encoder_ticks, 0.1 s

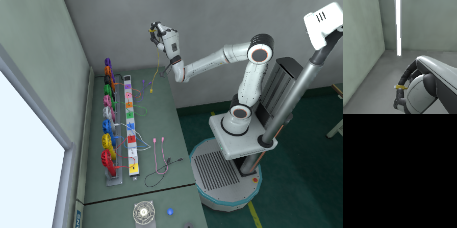R joints 35 -5 134 55 -109 22, 472 -395 585, 51 -84 17, -18 9 98, 0, tips 22 53 154, 26 82 157, 9 64 89, -14 61 79, -32 60 72. Torso joints 479. Base. Camera 621 644 1137, -15 -62 -77, -97 25 -1
2448,1996,3576,2673,803,2300,0,22,53,154,26,82,157,9,64,89,-14,61,79,-32,60,72,479,0,0,2048

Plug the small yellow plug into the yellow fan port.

2448,1996,3576,2673,804,2299,0,24,60,152,27,75,154,9,64,89,-14,61,79,-31,59,72,479,2,56,2048
